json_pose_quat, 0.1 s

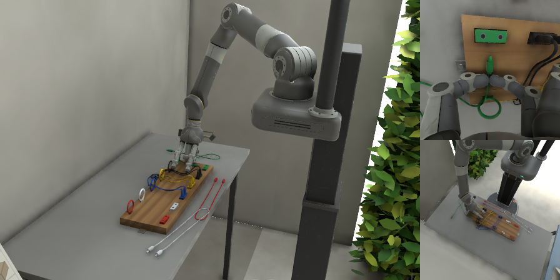R 482 -190 33, 0 19 -98, 0 98 19, 0, tips 0 -15 157, 30 121 160, 0 9 160, -30 124 157. Base. Camera -93 1482 851, 26 -89 -37, -95 -30 6
{"arm": {"position": [0.482, -0.190, 0.033], "rotation": [0.001, 0.000, -0.996, -0.093], "gripper": 0.000, "thumb": [0.000, -0.015, 0.157], "index": [0.030, 0.121, 0.160], "middle": [0.000, 0.009, 0.160], "ring": [-0.030, 0.124, 0.157]}, "base": [0.000, 0.000, 0.000]}

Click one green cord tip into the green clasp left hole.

{"arm": {"position": [0.481, -0.189, 0.031], "rotation": [0.002, 0.000, -0.995, -0.096], "thumb": [0.000, -0.011, 0.157], "index": [0.030, 0.124, 0.157], "middle": [0.000, 0.007, 0.160], "ring": [-0.030, 0.124, 0.158]}}
